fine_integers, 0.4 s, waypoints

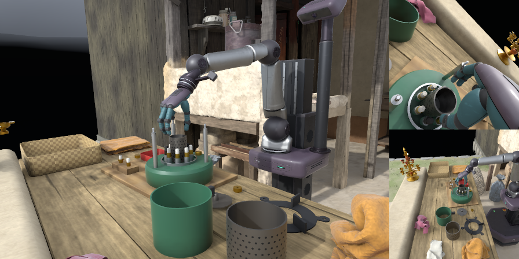R 612 -21 184, 0 -1 -100, 100 3 0, 66, tips 15 6 124, 24 87 126, 6 87 125, -10 40 66, -21 39 60. Base. Camera 1136 675 347, -64 -74 -19, -75 66 -4
61185,-2087,18433,21791,22533,-31,6605,1513,625,12384,2387,8718,12561,628,8741,12522,-986,4034,6608,-2141,3880,5984,0,0,0

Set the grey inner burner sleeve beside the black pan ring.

60967,-1940,15488,21796,22519,-37,6664,1472,611,12362,2385,8737,12560,625,8759,12524,-989,4038,6563,-2157,3877,5950,-12,-5,-1
